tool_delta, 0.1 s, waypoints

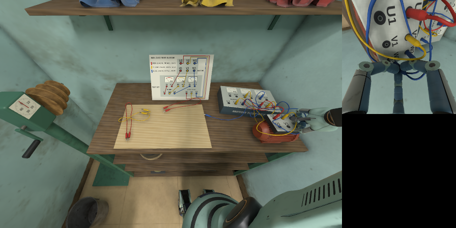R 607 442 289, 33 84 44, 51 -55 66, 7, tips 0 -9 129, 12 5 133, -12 5 133. Base. Camera 1521, 0 80 60, 100 0 0

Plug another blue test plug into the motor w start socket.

R500501499500500500493t500500501i493498495m507497495 B500500500
